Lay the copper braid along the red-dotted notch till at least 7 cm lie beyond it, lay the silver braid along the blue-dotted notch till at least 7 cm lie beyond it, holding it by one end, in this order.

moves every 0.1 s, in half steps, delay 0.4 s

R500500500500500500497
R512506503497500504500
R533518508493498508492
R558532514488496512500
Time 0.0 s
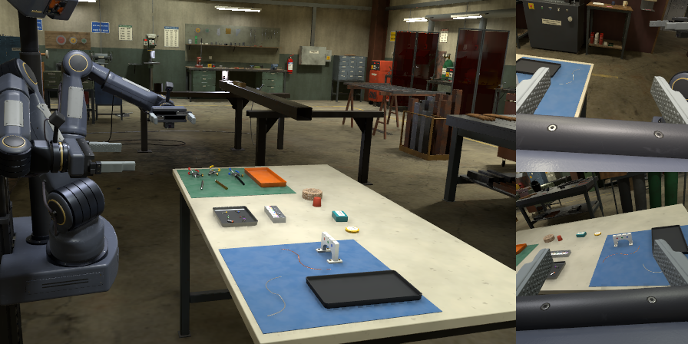C514 R430564532587507548547515413110e351527569 L439560649535507406406499465110e351523683

R581546520484496517487
R594552523482496518500
R596554524481494520494 L499498498
R594552523481494520500
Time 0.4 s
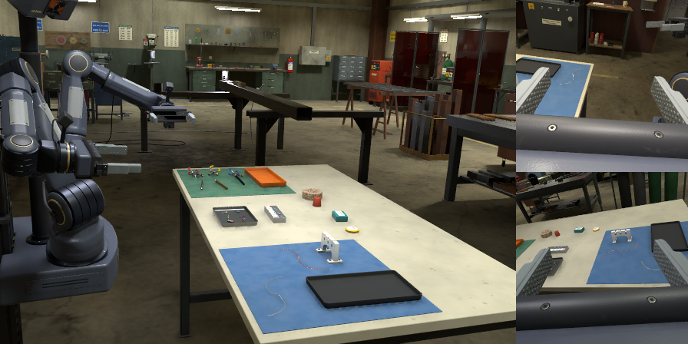C514 R435567533587512549547514413106e352527568 L439560649535507406406499465110e351523683

R596554524479496521495
R595554522479496521500
R595552522481496520495
R594552523481498520500
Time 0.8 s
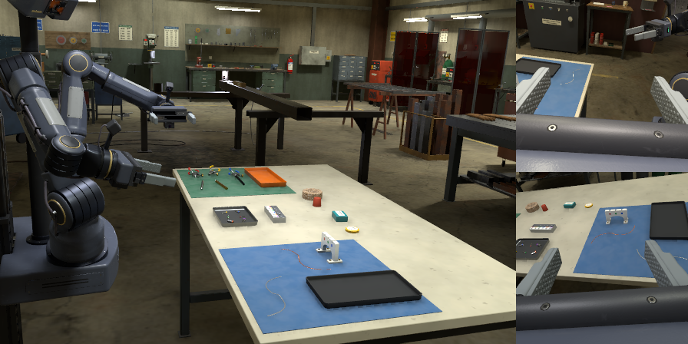C514 R454577538581530550549510414091e359523561 L439560649535507406406499465110e351523683

R595552525482500522494
R595552527483504524500
R593552526483506524493
R590550525485508523500
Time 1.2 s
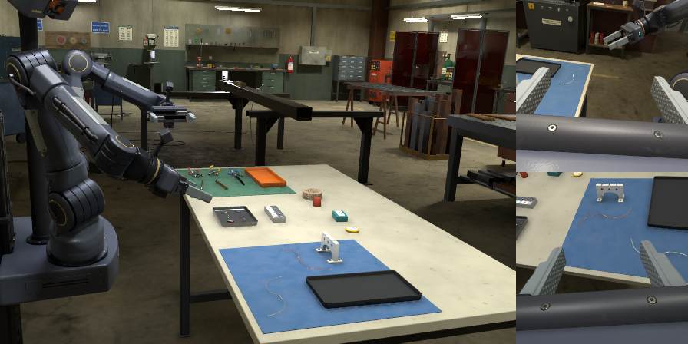C514 R474589543574549547551505414081e371520550 L439560648535507406406499465110e351523683

R583546524486510522500
R583544524488512521493
R583542524488514521500e603532465
R584544526489516523493e612534488
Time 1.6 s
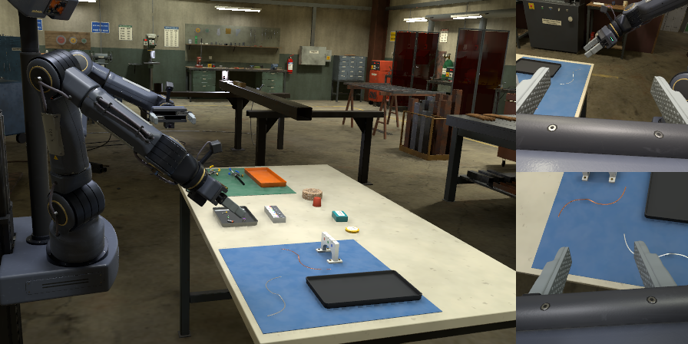C514 R494600549564566539549503413068e389520539 L439560648535507406406499465110e351523683

R586548531488518526500
R587550527487520529493
R588552526488522530500e625546568
R586550525487522529493e619550602
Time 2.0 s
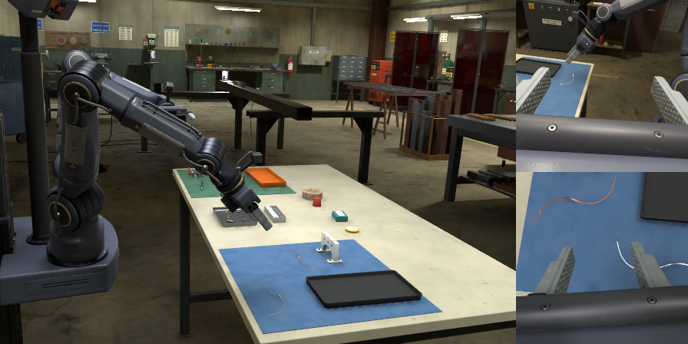C514 R512610554554579528541503409055e409525529 L439560648535507406406499465110e351523683

R583550529487520529500e614564620
R580550528488518530500e610586620
R569548522491516527500e597600602
R557544517494514525500e585616583 L497500499
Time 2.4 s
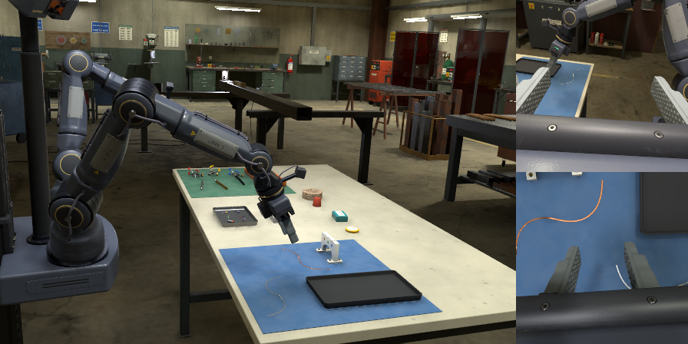C514 R531621560539591514527504404041e435534536 L440560648535507406406499465110e351523683

R543538510495512522500e571624563
R531530505497510517500e558622545
R517520507499504512500e538598528
R506508508
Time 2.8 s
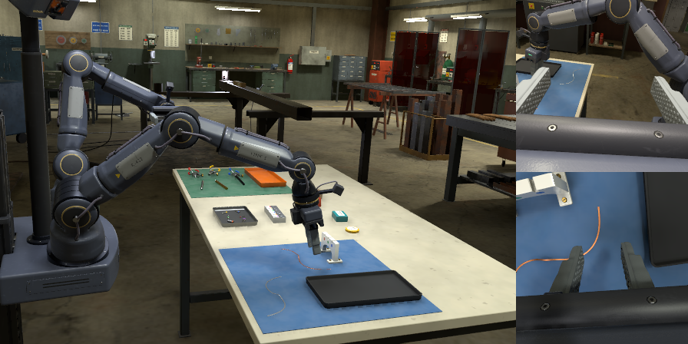C514 R546632565519598503514501401040e457550559 L439560648535507406406499465110e351523683

hold
R499496498499500498500
hold
hold
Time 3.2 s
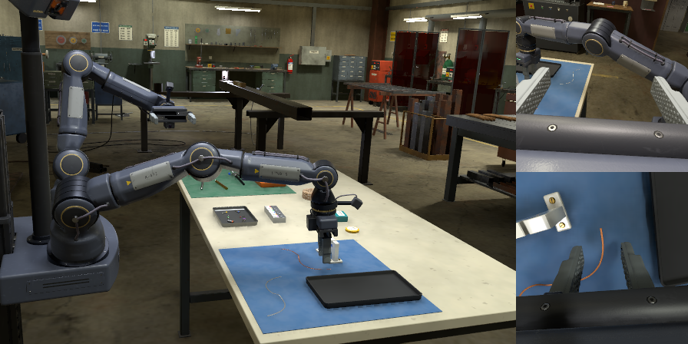C514 R552638567507600501510500400040e469574569 L439560648535507406406499465110e351523683

R497498499
R497500499500500500480
R498516496500498504500
R499532494499496507474
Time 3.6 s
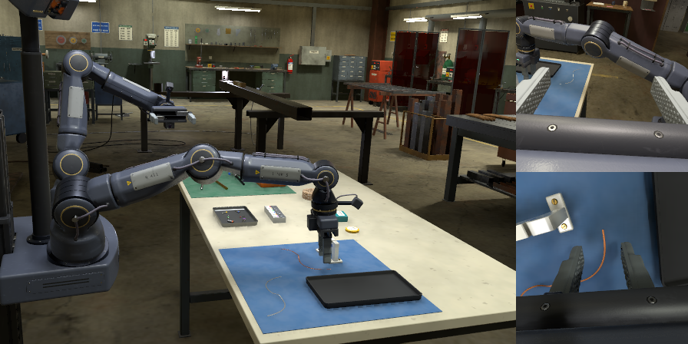C514 R553638567508600501510500400040e470576570 L439560648535507406406499465110e351523683

R498534496499494507500
R497526499500496504500
R496520500
R496514500
R496508500
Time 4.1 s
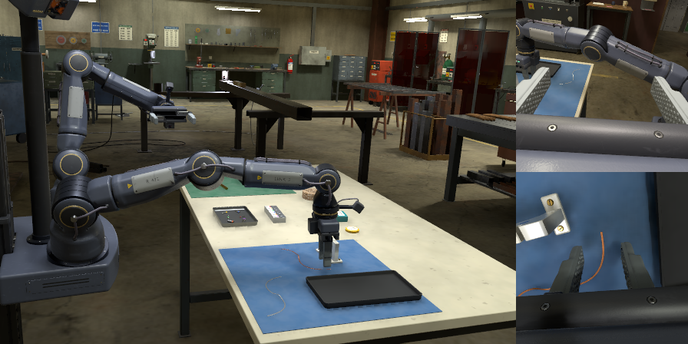C514 R553641567505600500511500401040e471581568 L439560648535507406406499465110e351523683

hold
hold
hold
R496506500
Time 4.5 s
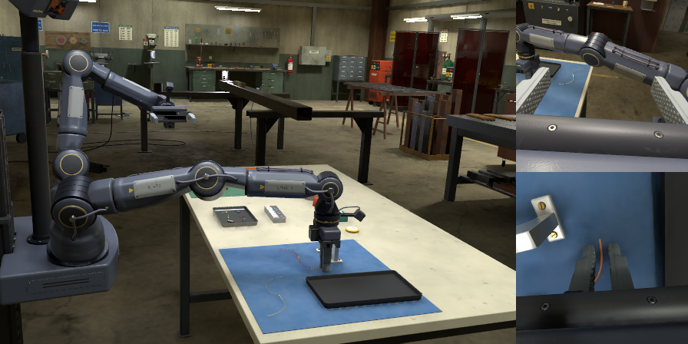C514 R553645567503600500513500401014e472586566 L439560648535507406406499465110e351523683

R496504500501500502497
hold
R496504500500500500500
hold
hold
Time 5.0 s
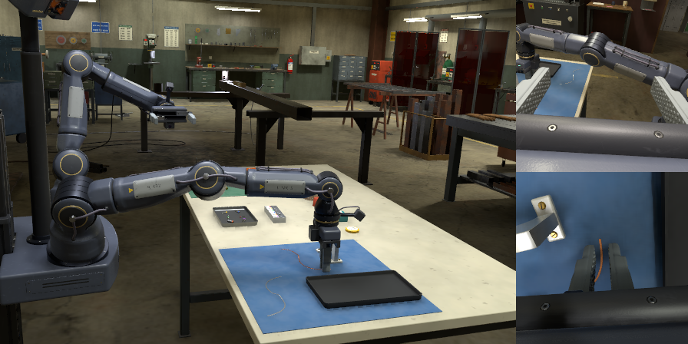C514 R553645567503600500513500401014e472586566 L439560648535507406406499465110e351523683

R496504500500500500497
hold
R497504499500500500497
hold
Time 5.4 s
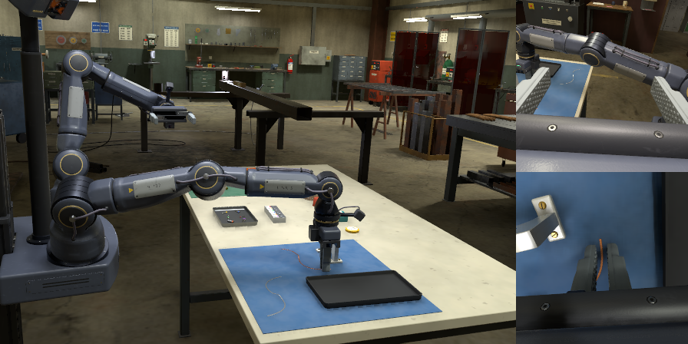C514 R553645567503600500513500401011e472586567 L439560648535507406406499465110e351523683

hold
R496498497
R496478497500500496500e491470518
R494452501501500488500e477428536
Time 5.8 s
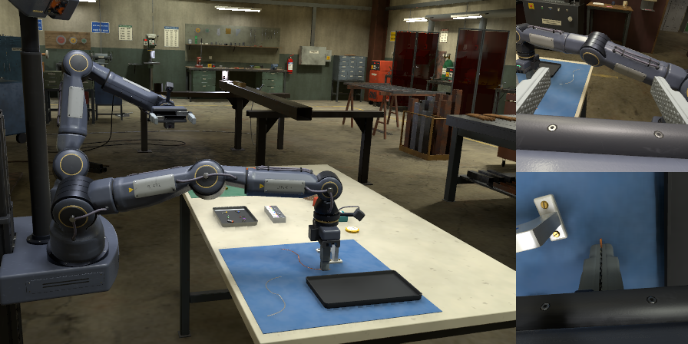C514 R553645567503600500513500401001e472585567 L439560649535507406406499465110e351523683

R487430511504498480500
R481426516506496475500
R476424519504496471500
R470416521504496467500
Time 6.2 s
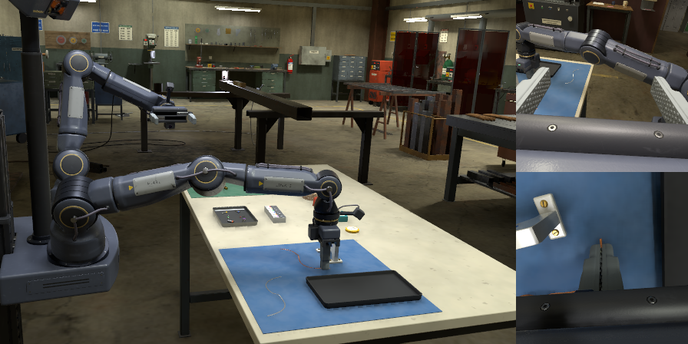C514 R553643567505600501513500401001e472583568 L440560648535507406406499465110e351523683

R462410527504496462500
R451408531506496462500
R441410533508496461500
R431416536508494461500
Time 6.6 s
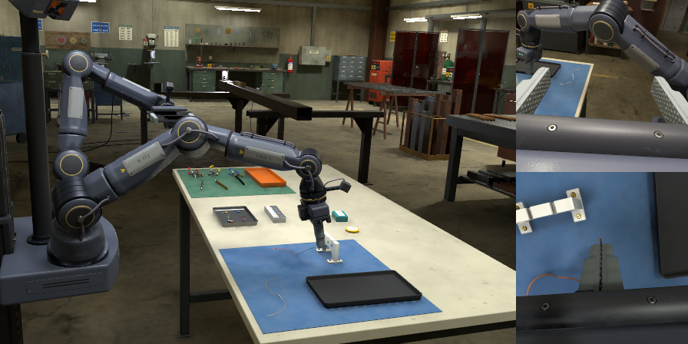C514 R549628570524597504515501401000e461559576 L439560648535507406406499465110e351523683

R425422539507494463500
R420428546507494468500e384442485
R422442554507496472500e392460502
R423454571505496478500e401476526
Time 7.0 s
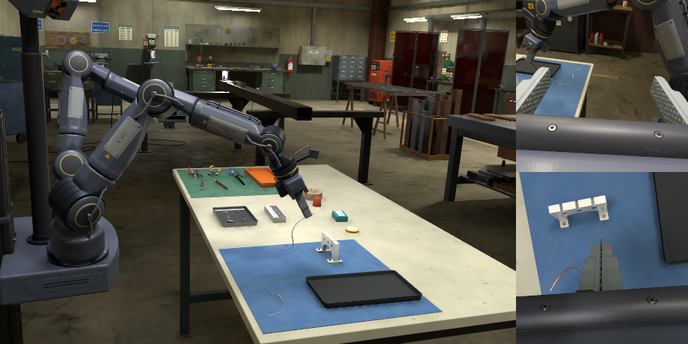C514 R539609577550586510519501402000e438535578 L439560649534507406406499465110e351523683

R430470581503496483500e415492548
R433484595502496490500e422504574
R440496596500496496500e434514579
R449502592e444524581
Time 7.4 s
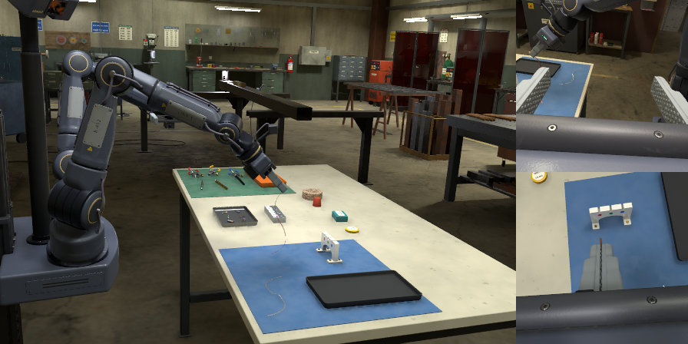C514 R522595588568571516523501403000e413522574 L439560648534507406406499465110e351523683

R465508575500496500500e463524565
R498518546502496499500e502516537
R534530510e546504504
R565542479501500497500
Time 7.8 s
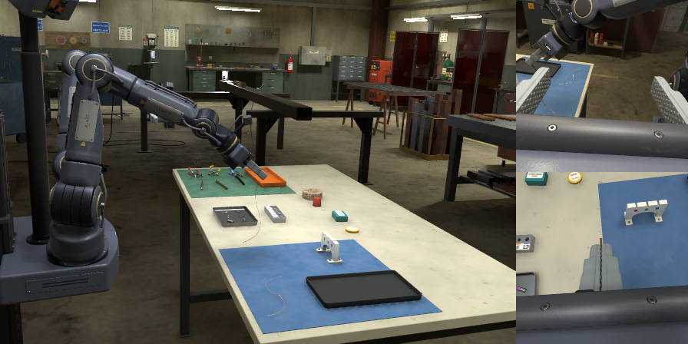C514 R509592607572567519526500403000e397522586 L439560649535507406406499465110e351523683

R582548462
R588550453
R588556448
R582560449501498497500
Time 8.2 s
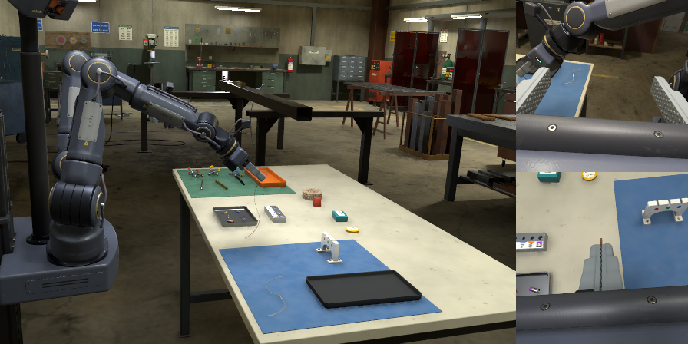C514 R512597615572566520527500404000e396525595 L439560649535507406406499465110e351523683

R578566446
R574566446503500496500
R564564449
R550550458501500497500
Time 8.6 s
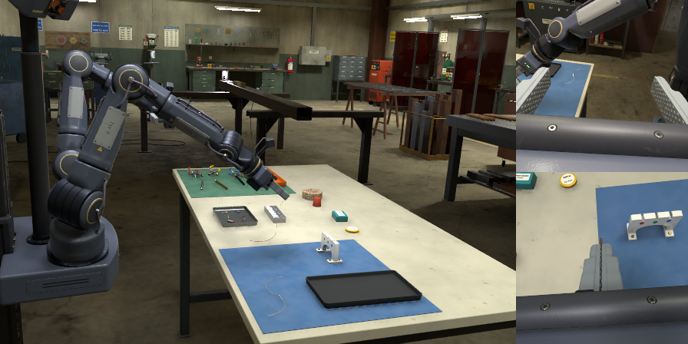C514 R530609606573566520527500404000e419527587 L439560649535507406406499465110e351523683

R532532471
R515514486
hold
hold
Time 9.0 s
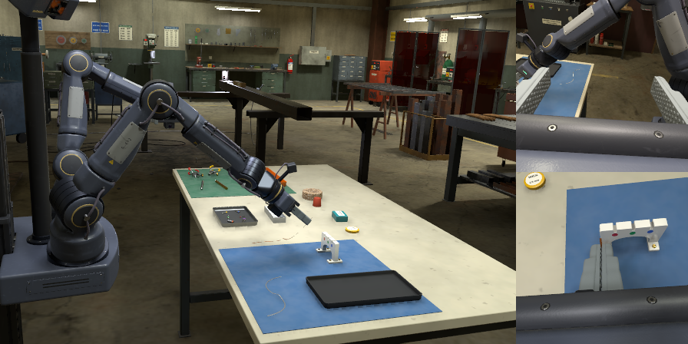C514 R545623595574565521527500404000e440535570 L439560648535507406406499465110e351523683

R497498499
R503500501
R518502505
R530504507
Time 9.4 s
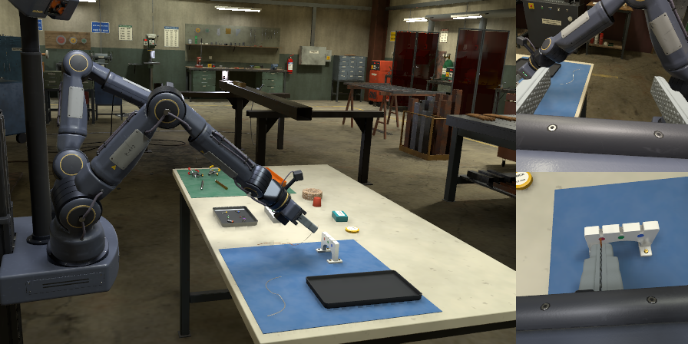C514 R548626593574564521527500404000e446539564 L439560648535507406406499465110e351523683

R535504507
R532504507
R525502506
R519500506
R518498505
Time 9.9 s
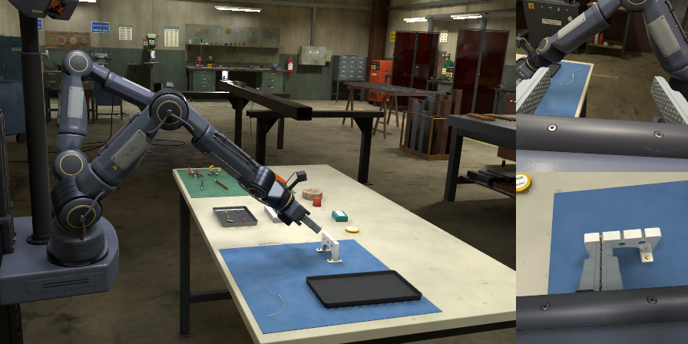C514 R552627594574564521527500404000e448541567 L439560648535507406406499465110e351523683

R519498506
R521498506
R521500507
R524500508
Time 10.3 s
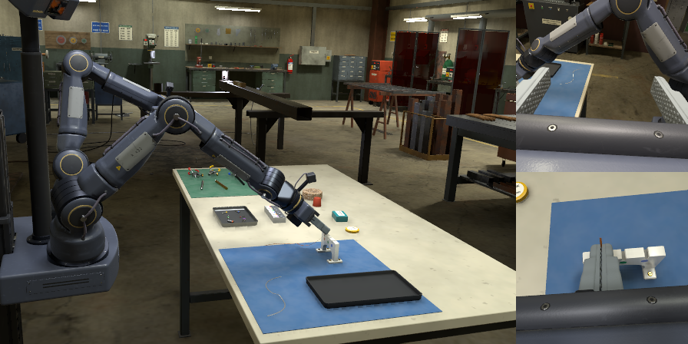C514 R558628595574564521527500404000e451545573 L439560648535507406406499465110e351523683

R527502509
R531506509499500503500
R536512509500500504500
R541514511497500508500
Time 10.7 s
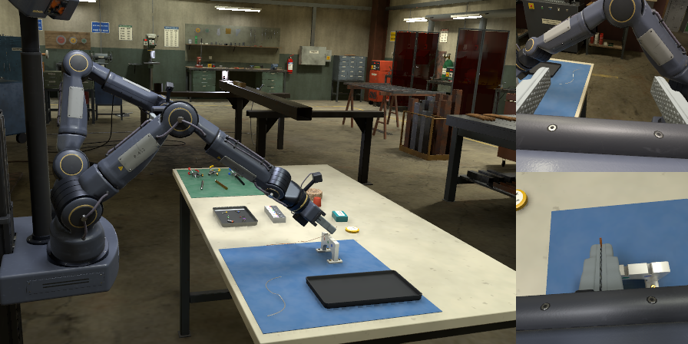C514 R562628597574564521527500404000e453549578 L439560648535507406406499465110e351523683

R542518508496500511500
R542524513495500518500
R533526508494500521500
R523524506494500521500
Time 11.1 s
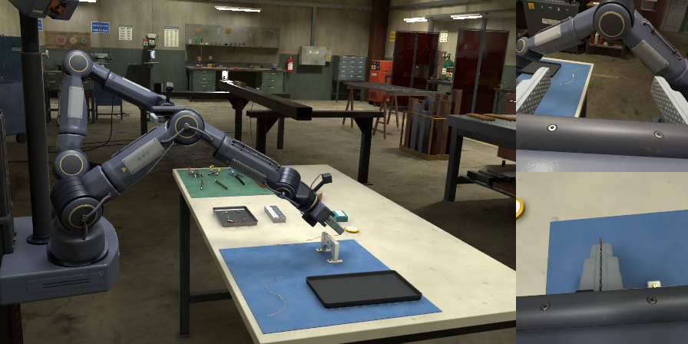C514 R569630599573566521528500404000e456556584 L439560649535507406406499465110e351523683

R511518504494500516500
hold
hold
hold
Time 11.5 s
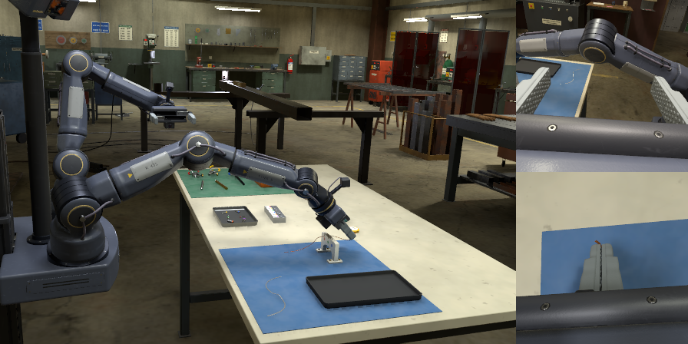C514 R578635601564575518527500404000e464573588 L439560649535507406406499465110e351523683

R498498501500500500500
hold
hold
hold
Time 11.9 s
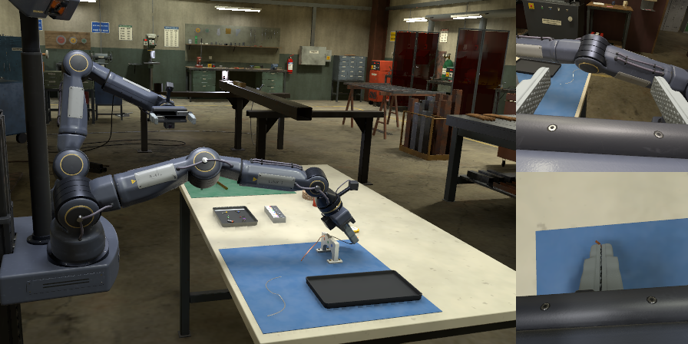C514 R580638602558580516527500404000e467582586 L439560648535507406406499465110e351523683

R497498499500500500540
hold
hold
hold
hold
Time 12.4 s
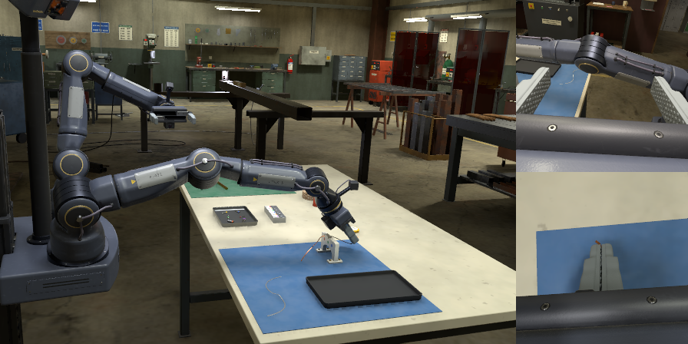C514 R580638602558580516527500404000e468583586 L439560648535507406406499465110e351523683

hold
hold
hold
R496492497502500499500
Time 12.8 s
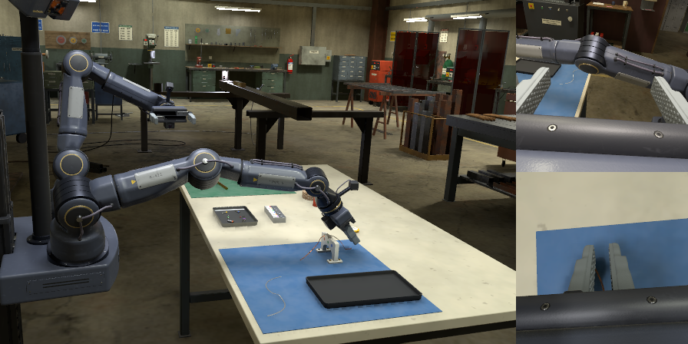C514 R580638602558580516527500404022e468583585 L439560648535507406406499465110e351523683

R494474496503500496500
R489450496503500492500
R480430496503500488500
R467424492503500488500
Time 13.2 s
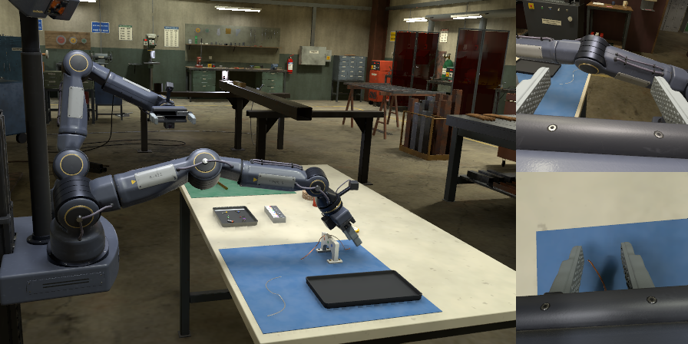C514 R580638602558580516527500404040e468583585 L439560648535507406406499465110e351523683

R447440482503500488500
R429462477503500488500
R417480476504500489500
R414488475502500490500
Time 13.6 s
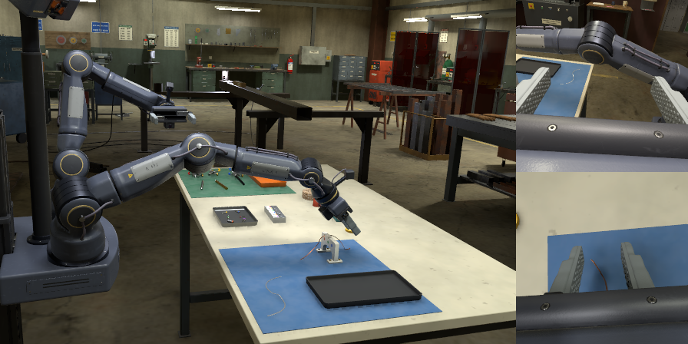C514 R577627601563576518527500404040e464572588 L439560648535507406406499465110e351523683

R430494479501500493500
R454496487501500497500
R479500493502500499500
R492500497
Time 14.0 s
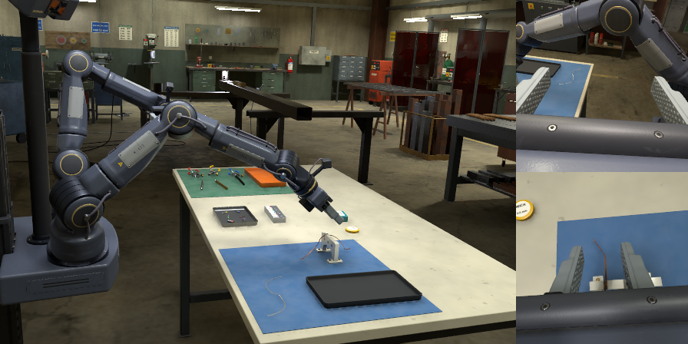C514 R562619597570569520528500404040e451550586 L439560649535507406406499465110e351523683

hold
hold
hold
hold
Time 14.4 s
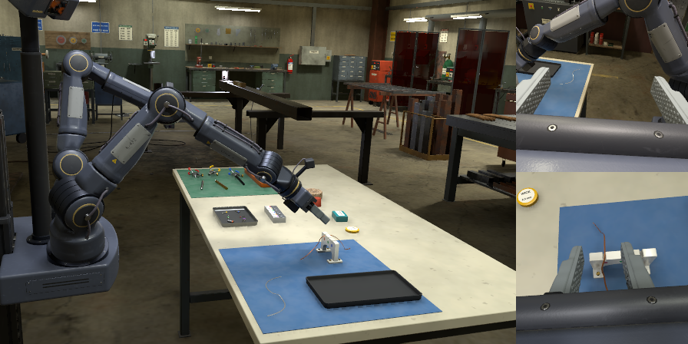C514 R554619595572567521528500404040e444540579 L439560649535507406406499465110e351523683

R498498496
hold
R498496496
hold
R497498499
hold
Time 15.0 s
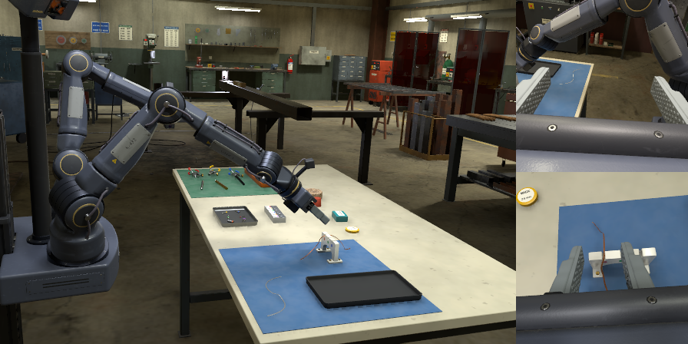C514 R554619594571567521528500404040e444540579 L439560649535507406406499465110e351523683

R491502491497498504500
R480504477495496509500
R466508459493492517500
R454514442490488525500
R447516432487484529500
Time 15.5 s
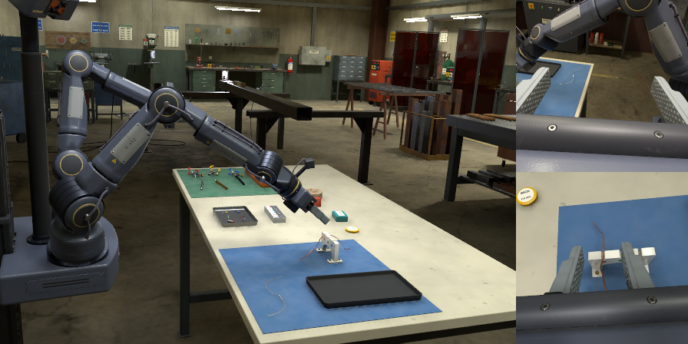C514 R554619594571567521528500404040e444540579 L439560649535507406406499465110e351523683

R444518431486484531500
R444518431486484531500
R445516433485484529500
R444518431486484531500
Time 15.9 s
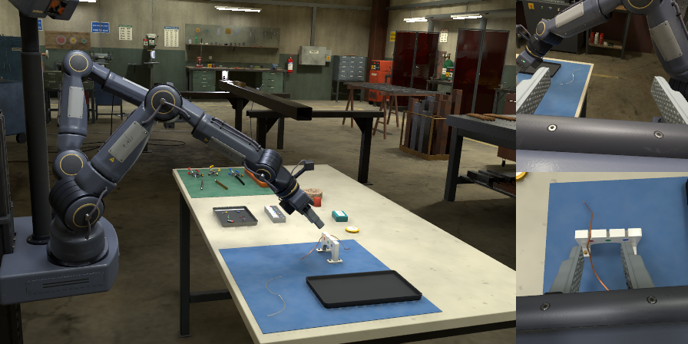C514 R548621586562576521533499406040e443538577 L439560649535507406406499465110e351523683

R444518431486486531500
R448522439485486529500
R452528443484486530500
R458536450484486530500
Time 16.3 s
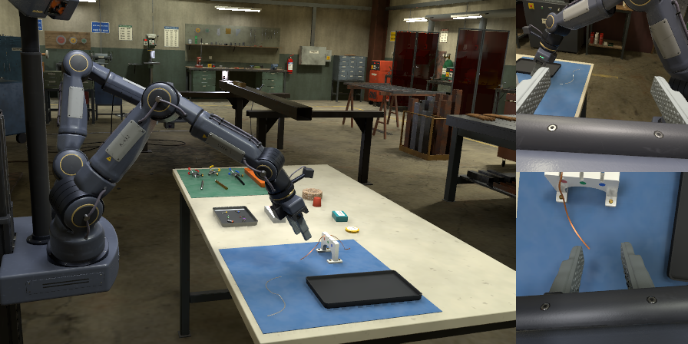C514 R536625572542589519545498411040e443537573 L439560648535507406406499465110e351523683

R464540458483488528500
R471536468485490523500
R481526478488494517500
R487516486492496511500
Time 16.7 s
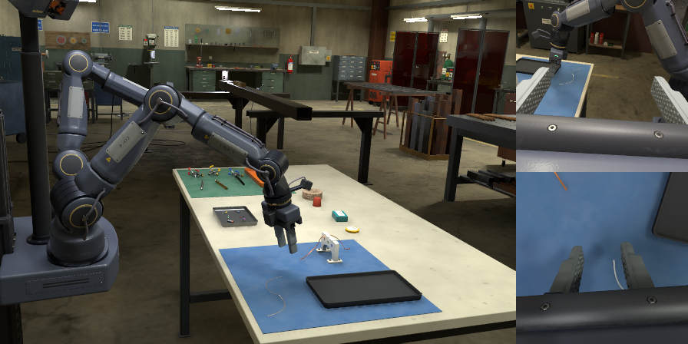C514 R526630559519597512554499416040e446539571 L439560648535507406406499465110e351523683

hold
hold
hold
hold
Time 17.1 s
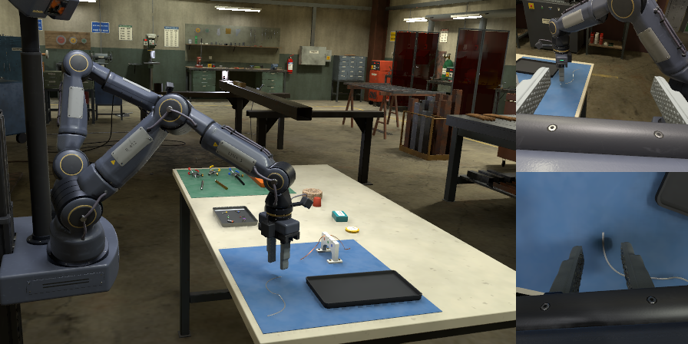C514 R520637552502600502560500420040e451545572 L439560648535507406406499465110e351523683

hold
R498498501
hold
R498498501
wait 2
R497514499500500500480
R497528499500502500474
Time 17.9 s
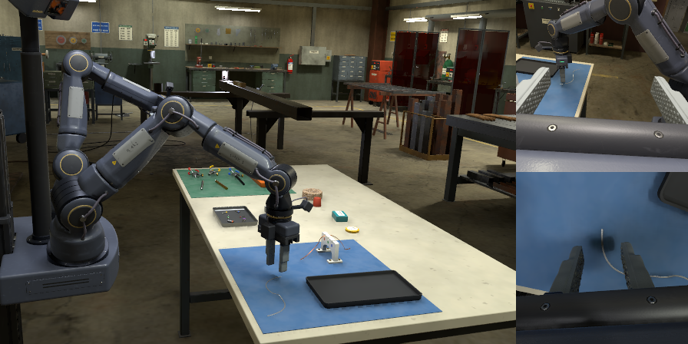C514 R519638551500600500561500421040e452546573 L439560648535507406406499465110e351523683

R497532499
R498524501
R498518501
R498512501
R499508498
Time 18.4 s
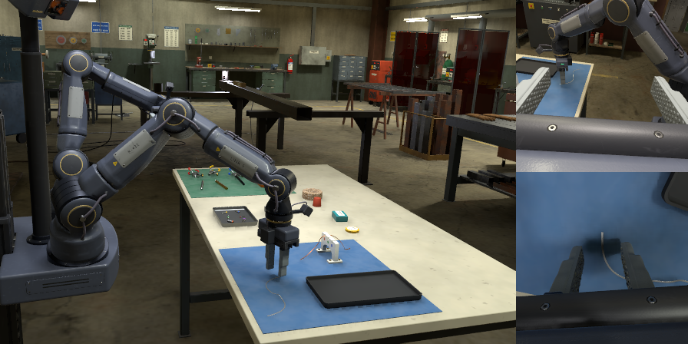C514 R519642551500600500560500420040e453547573 L439560648535507406406499465110e351523683

hold
hold
R497502499500500500497
hold
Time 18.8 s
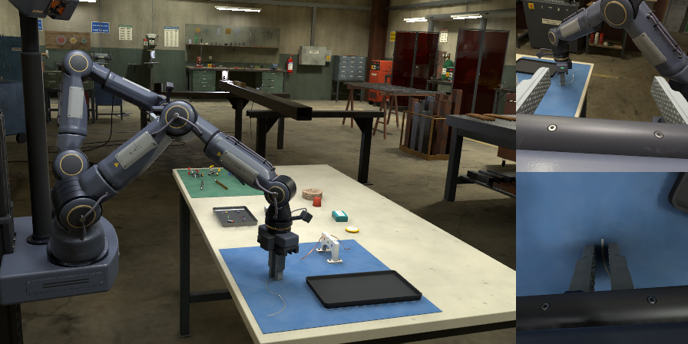C514 R519645551500600500560500420014e454549573 L439560648535507406406499465110e351523683

hold
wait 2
R497502499500500500497
hold
R497502499500500500497
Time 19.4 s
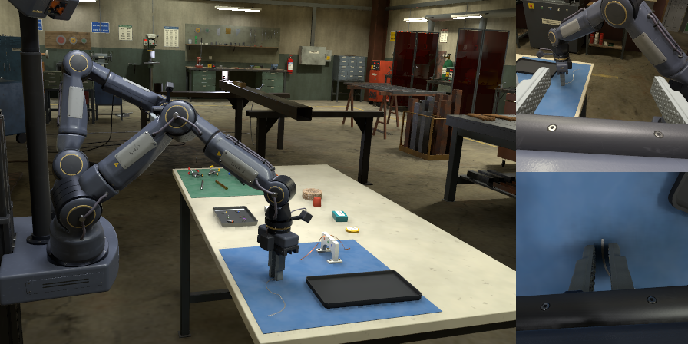C514 R519645551500600500560500420011e454549573 L439560649535507406406499465110e351523683

hold
hold
R498500501
R498486501503500496500
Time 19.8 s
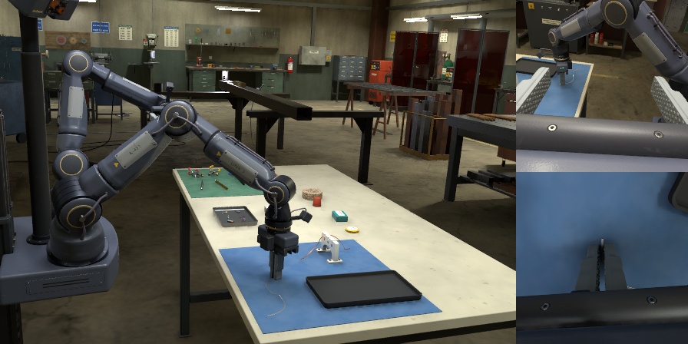C514 R519645551500600500560500420001e454549574 L439560648535507406406499465110e351523683

R500468504506502490500
R504460509512504483500
R509462514515506477500
R510466515519508471500
R512466516520510468500
R514466520520510468500
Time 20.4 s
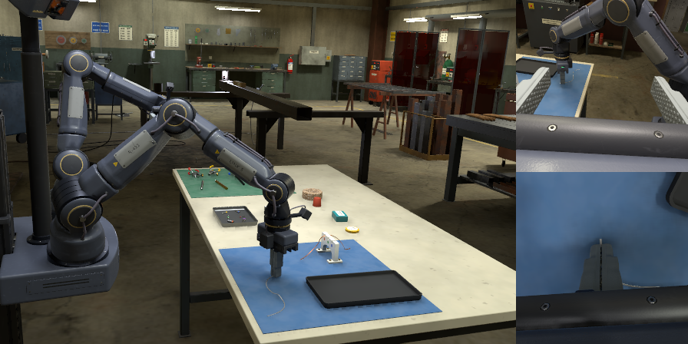C514 R519643552503600502560500420000e452546573 L440560648535507406406499465110e351523683

R517466525520510468500
R519468531518512469500
R525468537518514469500
R532468547516516470500
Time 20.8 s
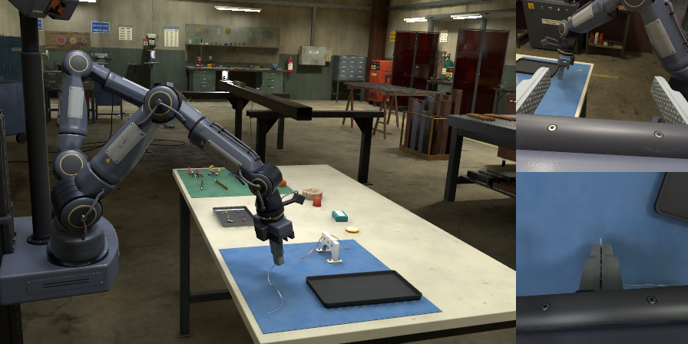C514 R522636555523596514555499417000e444538566 L439560648535507406406499465110e351523683

R537470553514518469500
R546474558514520469500
R555478558514520469500
R567492552510518475500
